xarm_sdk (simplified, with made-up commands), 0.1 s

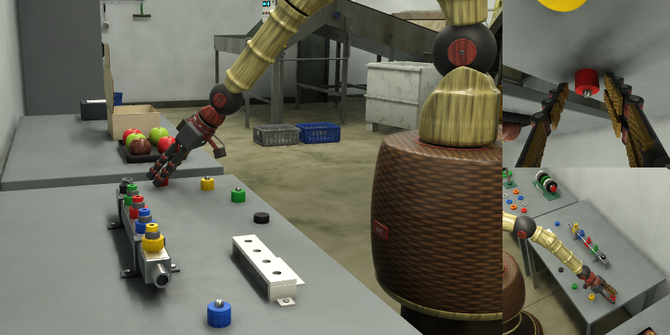R 612 -437 850, 53 -40 -75, 61 79 1, 52. Camera 788 1126 1242, -25 -94 -23, -97 26 0
arm.set_servo_cartesian([612.3, -436.9, 850.3, 179.2, 41.6, 141.9])
arm.set_gripper_position(332)

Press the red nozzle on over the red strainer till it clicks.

arm.set_servo_cartesian([612.6, -437.0, 850.2, 179.2, 41.6, 141.9])
arm.set_gripper_position(139)
